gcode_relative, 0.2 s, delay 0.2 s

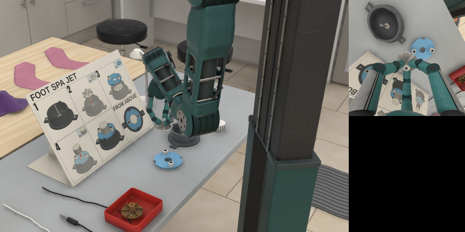R 137 -346 121, 0 1 -100, 43 90 1, 11, tips 0 -14 152, 11 7 152, -12 7 153. Base. Camera 307 983 899, -13 -86 -50, -99 14 2

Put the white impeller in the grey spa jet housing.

G91 G1 X-31.4 Y-26.3 Z-0.4 A-0.1 B0.1 C-5.1 S0.0
M100 (middle) -1.0 0.0 0.0
